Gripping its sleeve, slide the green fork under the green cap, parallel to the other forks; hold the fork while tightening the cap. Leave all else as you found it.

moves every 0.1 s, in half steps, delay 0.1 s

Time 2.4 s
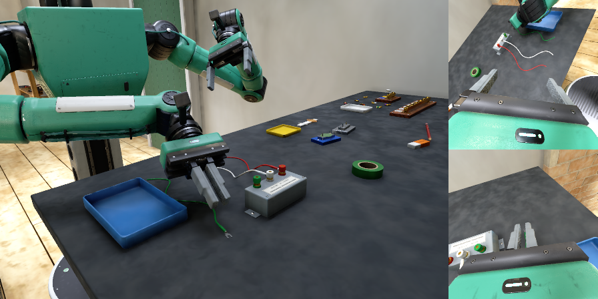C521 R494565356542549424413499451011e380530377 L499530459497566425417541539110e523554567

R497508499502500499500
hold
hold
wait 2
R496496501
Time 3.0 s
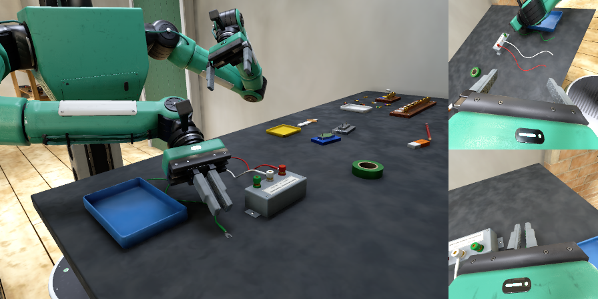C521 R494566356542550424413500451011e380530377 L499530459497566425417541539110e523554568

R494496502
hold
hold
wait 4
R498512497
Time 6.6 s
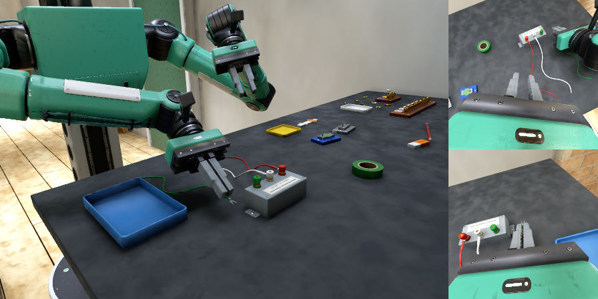C521 R496564369551551430419500441003e384515375 L513536432529577443405515472020e526552529

R509486554502490499500 L533518430509440521500e518432426
R510490548500490500500 L532520431508440519500e511432426
R510494541500492500500 L532520431508440519500e506432425
R510496529500494500500 L531524434509442521500e499434426
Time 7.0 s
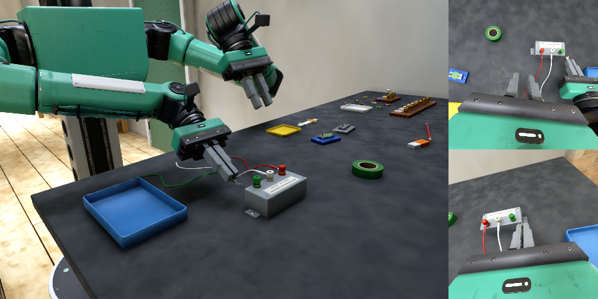C521 R499562380556551435424501435003e386514377 L520541416538585463425504434020e529537513

R512496521500496500500 L529526435506444520500e493434428
R512496511 L525526440505454516500e489446440
R511498502 L520528451503468512500e486466449
R509500496 L513530465502484506500
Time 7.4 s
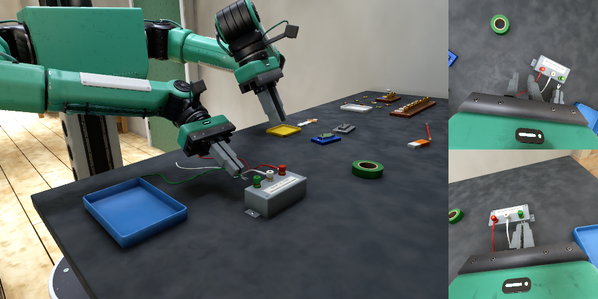C521 R502562382557551436425501434003e389514378 L526547403536591480451501413020e527525500

R509498492 L510530479
L503518491
R500498500
hold
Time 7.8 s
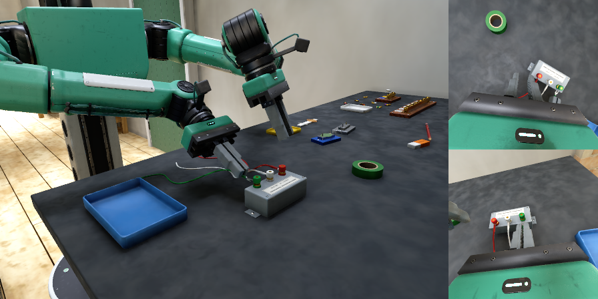C521 R504562381557551436425501434003e390515378 L527551400536591481453500412020e526526498

hold
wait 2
L497498502
L495496503
L497496502
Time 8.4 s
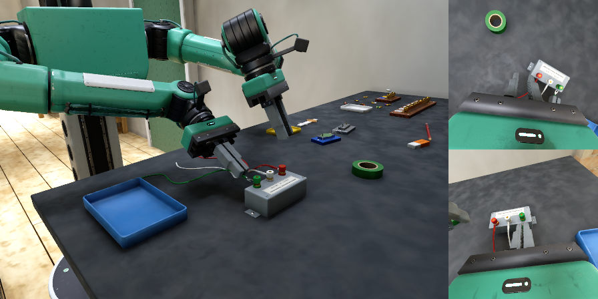C521 R504562381557551436425501434003e390515378 L527551400536591481453500412020e526526498

hold
hold
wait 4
R501496497501498502500
R504496495
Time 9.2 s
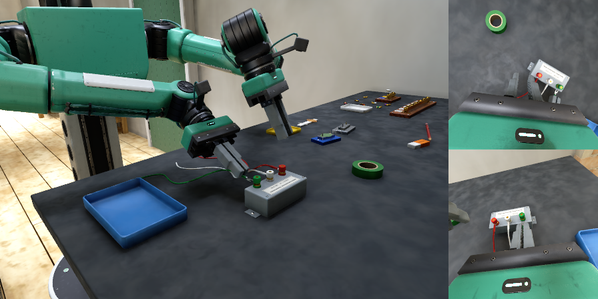C521 R504562381557552436425501434003e390515378 L527551400536591481453500412020e526526498

R504498495
R502498496
R501498497
R501498497
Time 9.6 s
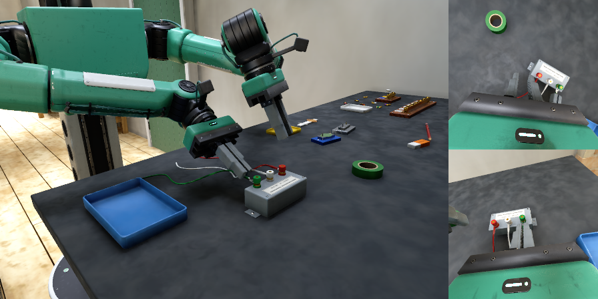C521 R505562380557552436425501433003e390514379 L527551400536591481453500412020e526526498

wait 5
R498496501
hold
hold
R498498501
hold
L497498499
R500498500 L490500488502500506500
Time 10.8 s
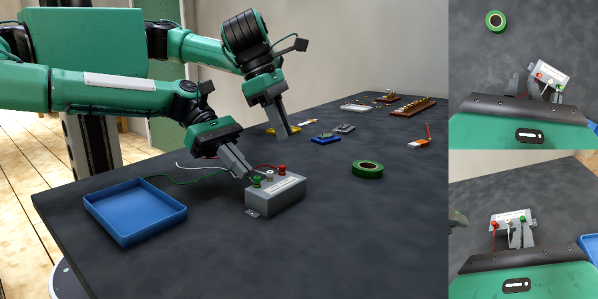C521 R505562380557552436425501433003e390514379 L527551400536591481453500412020e526526498

R501498497 L479502471505500511500
R501498494 L464508445510500519500
R501498494 L452514424515500526500
R502498496 L445518416514500529500
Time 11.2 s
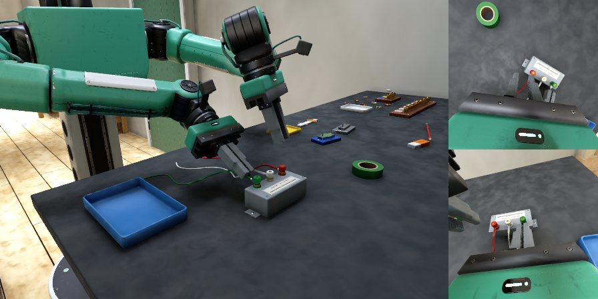C521 R506562379557552436425501434003e390515379 L522553391525596487453500412020e518524484

R501498497 L447520420514500529500
R500498500 L462524441511500524500
R500498500 L474524464507500517500
L488516486503500508500
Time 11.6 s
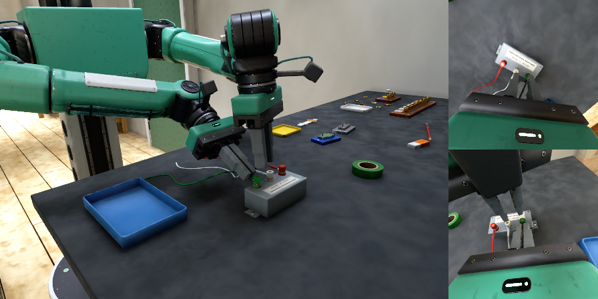C521 R507562378557552437425501433003e391515379 L512558376505600497453500412020e504521469

L496504498
hold
hold
hold
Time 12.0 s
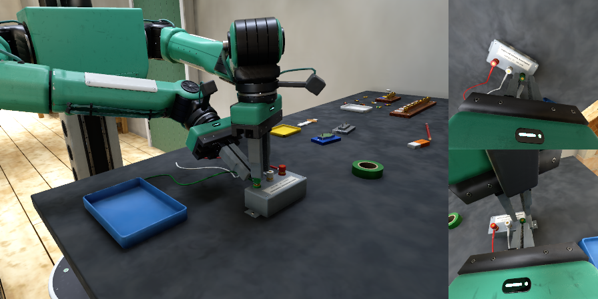C521 R507562378557552437425501433003e391515379 L511560375503600498453500412020e503521468

hold
hold
L498498501
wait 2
L498506504500494500496
L498514504500488500500
L498514504498482501500
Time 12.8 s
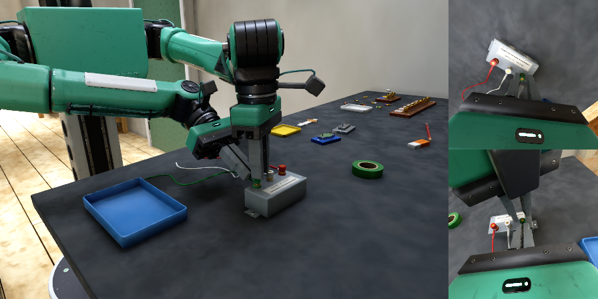C521 R507562378557552437425501433003e391515379 L511562375504600498457500410016e503522468

L498510504498478501500
L501506504500482500500
L499504503500492500493
L497500499500528500500
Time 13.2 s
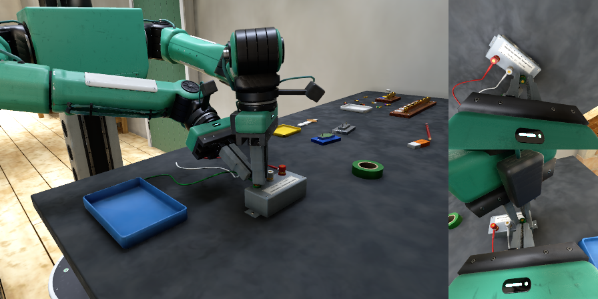C521 R507562378557552437425501433003e391515379 L511563375503600498468499405013e503523468

L496500498500566500500
L493500497500596500500
L493500497500608500496
L492500498500602500500
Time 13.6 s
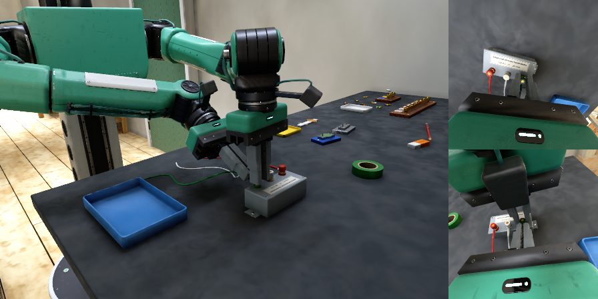C521 R507562378557552437425501434003e391515379 L511563374502600496418499443013e504521469

L493500500500578500510
L497500502500514500504e492506496
L502500503500448500500
L503498505500408500500
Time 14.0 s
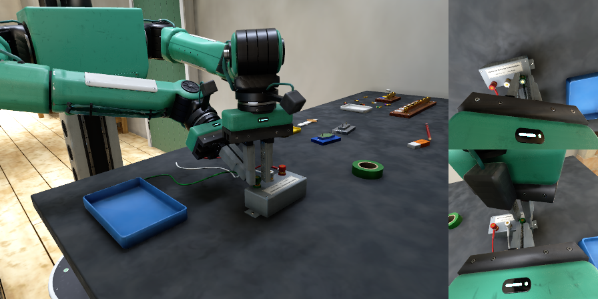C521 R507562378557552437425501433003e391515379 L510564374501600496407499463017e504521469

L503496505500390500500
L502498506500398500500
L502498506500422500492
L499498503500486500500
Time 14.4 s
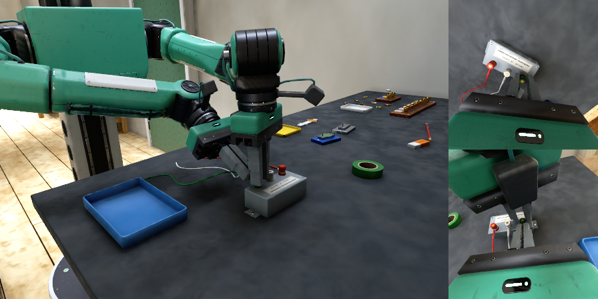C521 R507562378557552437425501433003e391515379 L511564375503600498457499410013e503523468

L497498499500552500500
L495498496500592500500
L493498497500608500500
L493498497499602498500e497496495
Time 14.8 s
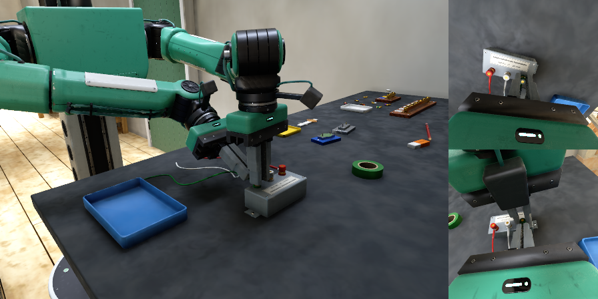C521 R507562378557552437425501433003e391515379 L511564374502600497418500443013e504521468

L494498499499580498510
L498498501500516500504
L501498502500448500500
L503498505500406500500
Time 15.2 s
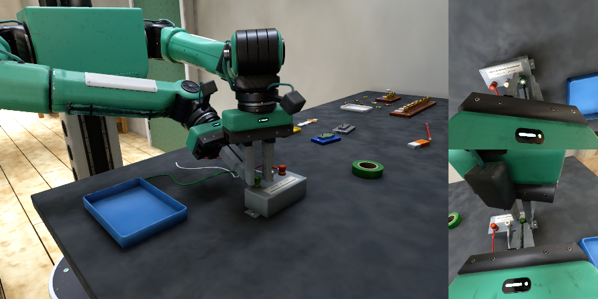C521 R507562378557552437425501433003e391515379 L510564374502600497411500455017e504521468

L503498508500392500500
L502498506500400500500
L501498504499420498492e488510493
L499498503499484498500
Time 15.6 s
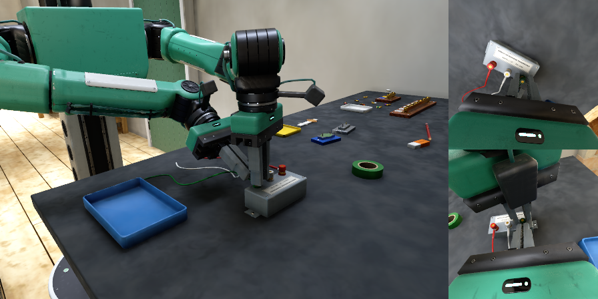C521 R507562378557552437425501433003e391515379 L511564375503600498462500407013e503523468

L496498498500552500500
L493498497500592500500
L493498497500610500500
L492498498500602500500
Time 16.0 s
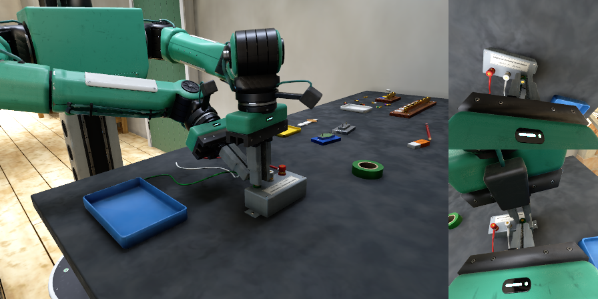C521 R507562378557552437425501434003e391515379 L511564374502600497418500443013e504522468

L493498500500580500510
L497498502500516500504
L502498503498448501500
L503498505498406501500e490512492
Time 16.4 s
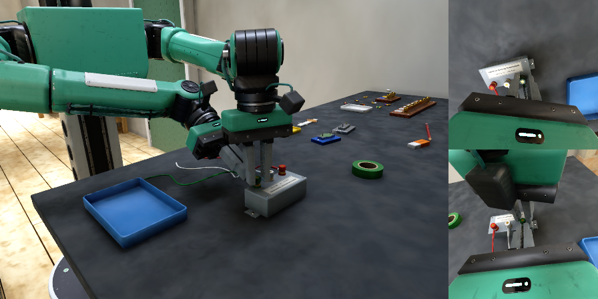C521 R507562378557552437425501433003e391515379 L510564374502600496410500456017e504521469

L504498507500390500500
L502498506500398500500
L502498506500420500492
L499498503500486500500
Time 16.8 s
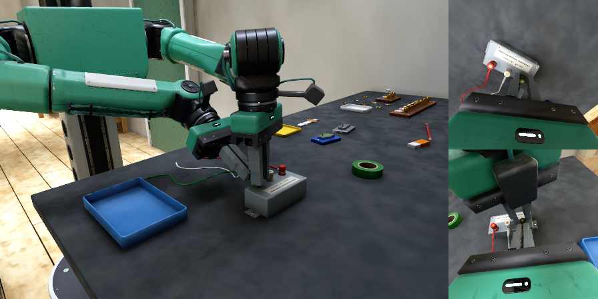C521 R507562378557552437425501433003e391515379 L511563375503600498462499407013e503523468

L496498498500552500500
L493498497500594500500
L493498497500608500500
L492498498500602500500
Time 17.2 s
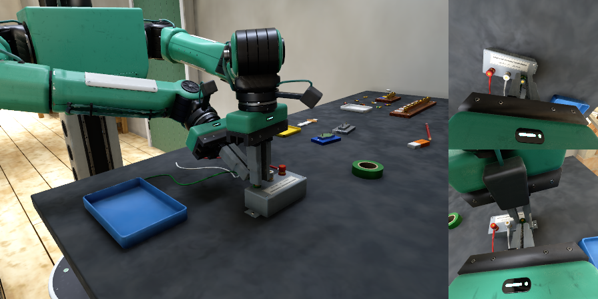C521 R507562378557552437425501434003e391515379 L511563374502600497418500443013e504521469

L493498500500584500500
L496498501500550500500
hold
L498498501500502500500
